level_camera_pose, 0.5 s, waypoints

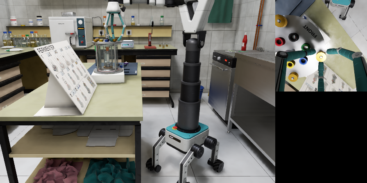R -135 74 1247, 0 100 0, 31 0 -95, 34, tips 0 -24 199, 20 12 199, -21 11 199. Base. Camera 1157, 0 30 95, 100 0 0
R466518562500600500531500405034t500500500i500500500m500500500 B500500500

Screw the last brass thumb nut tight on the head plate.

R466518562500600499598500482035t500500501m500499500
